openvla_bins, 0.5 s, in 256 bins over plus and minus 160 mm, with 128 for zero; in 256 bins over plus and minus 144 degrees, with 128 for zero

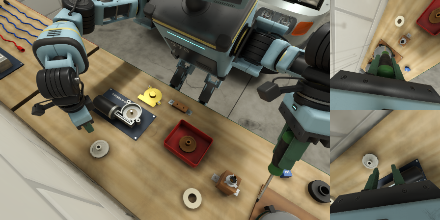R -256 46 608, -4 53 85, -56 -71 42, 35. L 236 92 367, -11 86 49, 23 -46 86, 29. Base. Camera 1494, 3 -53 -85

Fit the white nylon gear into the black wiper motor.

135 144 126 128 128 128 82 128 128 128 128 128 128 1 128 128 128
